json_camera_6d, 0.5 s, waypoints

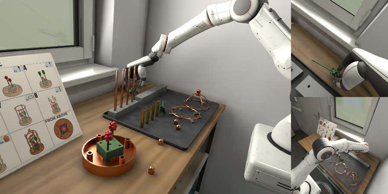R -69 -45 1119, -15 96 25, -93 -22 31, 14, tips 22 40 176, 22 89 178, 9 62 102, -14 57 91, -30 56 81. Base. Camera 412, 11 -93 -36
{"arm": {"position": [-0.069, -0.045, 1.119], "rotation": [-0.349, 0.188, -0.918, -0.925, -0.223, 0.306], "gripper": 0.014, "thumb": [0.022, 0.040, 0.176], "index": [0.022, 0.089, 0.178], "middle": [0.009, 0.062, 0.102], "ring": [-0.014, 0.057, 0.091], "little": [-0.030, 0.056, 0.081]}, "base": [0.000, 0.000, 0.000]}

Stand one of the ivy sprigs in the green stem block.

{"arm": {"position": [-0.068, -0.048, 1.117], "rotation": [-0.348, 0.188, -0.919, -0.926, -0.220, 0.306], "gripper": 0.000, "thumb": [0.023, 0.054, 0.173], "index": [0.024, 0.076, 0.175], "middle": [0.009, 0.062, 0.093], "ring": [-0.014, 0.058, 0.083], "little": [-0.030, 0.058, 0.075]}, "base": [0.000, 0.000, 0.000]}
